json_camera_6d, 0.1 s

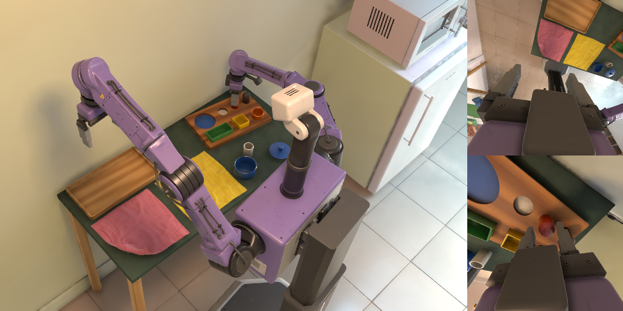R 8 -239 2257, -6 63 78, 16 -76 63, 46. L -361 -66 1478, -7 63 78, 63 -58 52, 94. Base. Camera 1672, 7 -63 -78
{"right": {"position": [0.008, -0.239, 2.257], "rotation": [-0.986, -0.162, 0.049, 0.157, -0.762, 0.628], "gripper": 0.046}, "left": {"position": [-0.361, -0.066, 1.478], "rotation": [-0.773, -0.524, 0.358, 0.631, -0.576, 0.519], "gripper": 0.094}, "base": [0.000, 0.000, 0.000]}

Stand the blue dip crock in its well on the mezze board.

{"right": {"position": [0.018, -0.230, 2.208], "rotation": [-0.973, -0.212, 0.090, 0.221, -0.750, 0.624], "gripper": 0.046}, "left": {"position": [-0.361, -0.066, 1.478], "rotation": [-0.772, -0.525, 0.358, 0.632, -0.576, 0.518], "gripper": 0.094}, "base": [0.000, 0.000, 0.000]}
